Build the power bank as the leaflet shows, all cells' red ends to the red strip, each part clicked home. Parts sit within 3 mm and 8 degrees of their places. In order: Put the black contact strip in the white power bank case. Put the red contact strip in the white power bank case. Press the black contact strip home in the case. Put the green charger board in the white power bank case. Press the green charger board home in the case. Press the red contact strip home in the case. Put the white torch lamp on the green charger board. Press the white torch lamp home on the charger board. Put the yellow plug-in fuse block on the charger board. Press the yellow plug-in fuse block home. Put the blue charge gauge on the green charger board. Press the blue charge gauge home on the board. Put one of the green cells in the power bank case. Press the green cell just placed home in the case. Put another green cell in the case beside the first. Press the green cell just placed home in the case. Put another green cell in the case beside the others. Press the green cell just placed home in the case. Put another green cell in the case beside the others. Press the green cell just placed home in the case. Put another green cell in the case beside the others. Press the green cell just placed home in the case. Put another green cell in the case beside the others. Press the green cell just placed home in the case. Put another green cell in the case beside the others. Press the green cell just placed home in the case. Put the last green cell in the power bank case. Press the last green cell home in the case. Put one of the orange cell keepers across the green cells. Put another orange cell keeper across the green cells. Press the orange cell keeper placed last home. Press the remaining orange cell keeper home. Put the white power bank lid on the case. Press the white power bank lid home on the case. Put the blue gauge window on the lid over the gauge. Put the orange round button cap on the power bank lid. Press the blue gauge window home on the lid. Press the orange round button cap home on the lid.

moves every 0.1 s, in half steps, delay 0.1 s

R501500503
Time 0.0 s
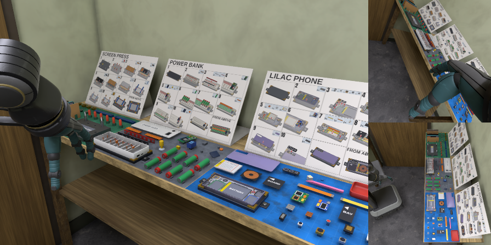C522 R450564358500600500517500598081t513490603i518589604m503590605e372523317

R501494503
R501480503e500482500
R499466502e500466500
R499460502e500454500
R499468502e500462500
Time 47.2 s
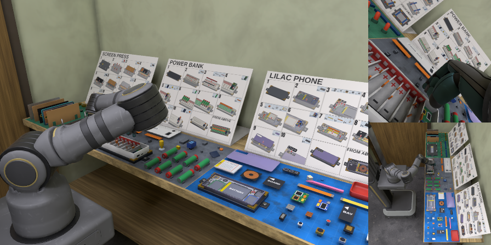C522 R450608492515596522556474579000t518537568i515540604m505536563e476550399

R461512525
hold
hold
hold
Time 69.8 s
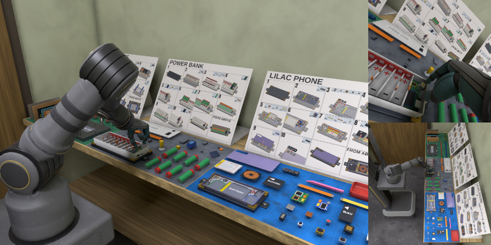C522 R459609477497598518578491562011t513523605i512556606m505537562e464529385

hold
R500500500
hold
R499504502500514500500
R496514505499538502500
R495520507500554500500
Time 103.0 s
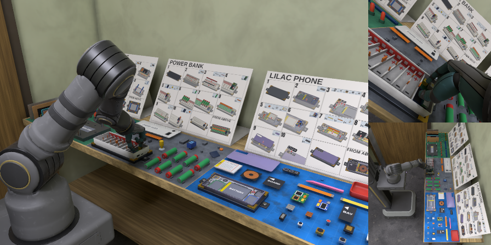C522 R455614478493598517563491577012t513523605i512557606m506537562e463527386

R506470507i500499500
R506474507i500501500
hold
hold
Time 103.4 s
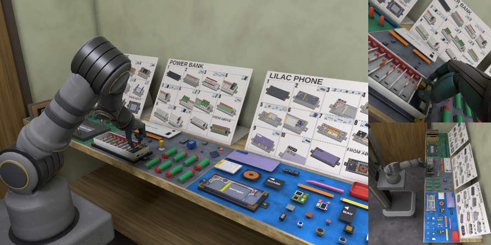C522 R456610479493598517563491577011t513523605i513555605m506537562e461526384

hold
hold
R525484506498522499500t500495500i500505500
R552472511497544501500
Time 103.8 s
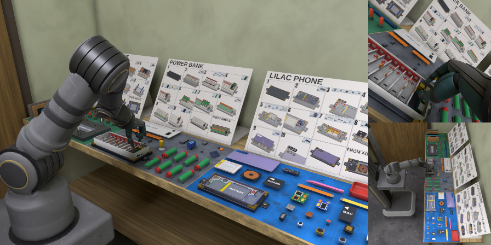C522 R456609479493598517564491577011t513523605i513556605m506537562e460525384

R581472519497572503500
R596484524498588506500
R608494528498598506500e512524579
R612498528498602504500e522540587
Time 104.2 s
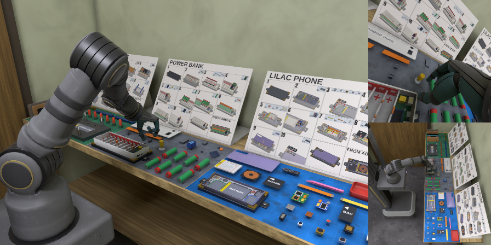C522 R469605482498599517589494545018t513518605i513561605m506537562e459524390

R615500527498602504500e524552593
R615500527500602504500e522562596
R612502528500600504500e517572598
R606508526500596504500e511582598
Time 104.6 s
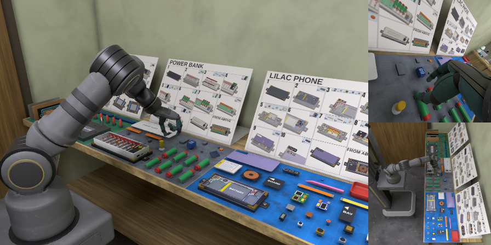C522 R489605487504599516599498488018t513518605i513561605m506537562e462532405

R585522519501578503500
R562532513502556501500
R534528506500532500500
hold
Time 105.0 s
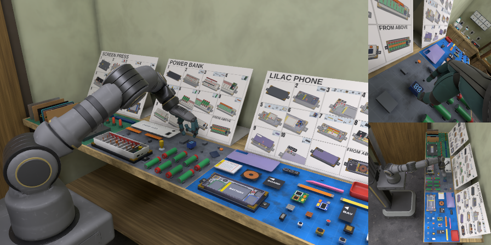C522 R502609491508599513585500447018t513518605i513561605m506537562e464545419

hold
hold
hold
R500512500501502498500
R500524500503506499500
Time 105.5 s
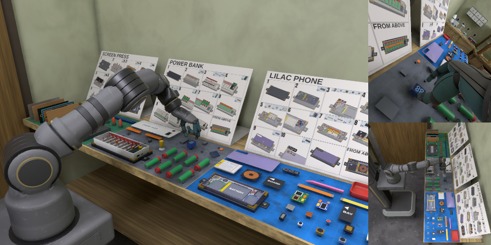C522 R504610491509599512583500444018t513518605i513561605m506537562e464547422

R500534500502508501500
R499532502500510500500
R500524500
hold
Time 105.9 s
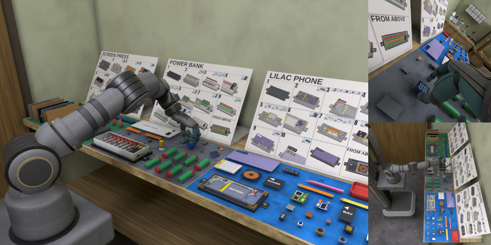C522 R503614491509599513581500441018t513518605i513561605m506537562e464550423

hold
hold
Rt500505500i499498500
Rt500507500i499496500
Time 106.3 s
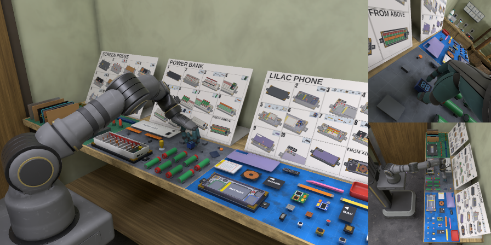C522 R503616491510599512580500439018t513518605i513561605m506537562e464551424

Ri500496500
Rt500505500i500496500
Rt500505500i500496500
Rt500505500i500496500
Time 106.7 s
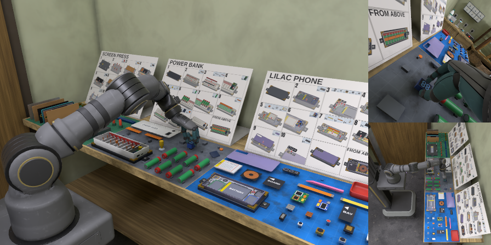C522 R503616491510599512580500439009t513525605i513556605m506537562e464551424

Rt500502499i500499500
Rt500505498i501495499m500500498
R500498500m500500497
R500492500t500506498i501493498
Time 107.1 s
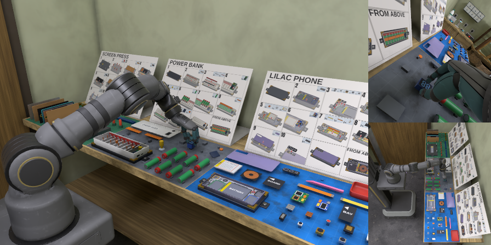C522 R503616491510599512580500439007t513527604i513556605m506537561e464551424

R500486500m500500497
R500478500t501506499
R501472498m500500497
R501476498
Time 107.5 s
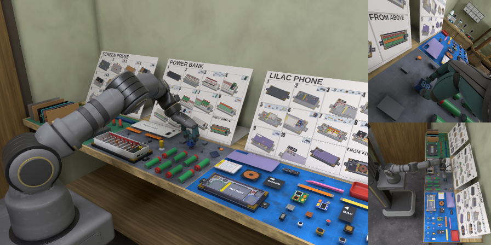C522 R503614491510599512580500439007t513526604i513555605m506537558e463550424

hold
hold
hold
hold
R481474494
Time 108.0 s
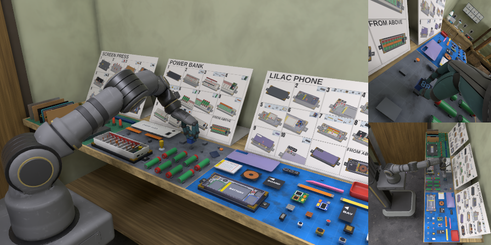C522 R503611491510599512580500439007t513526605i513555605m506537556e463549423

R456454486e496466479
R418452474
R385470464
R364486457500500500500
